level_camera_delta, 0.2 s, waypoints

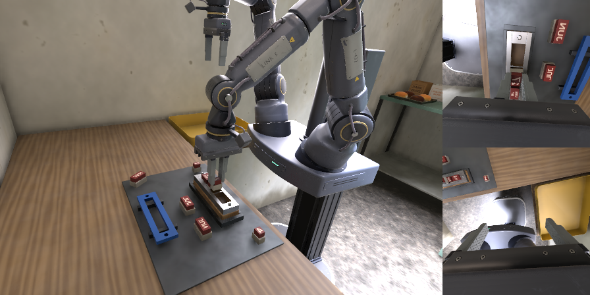R -15 92 864, 0 100 0, -41 0 91, 110. L 13 350 543, 0 100 0, -87 0 -50, 19. Camera 1295, 3 43 90, 100 -7 0

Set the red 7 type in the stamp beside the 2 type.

R500500500 L500504499500499500481
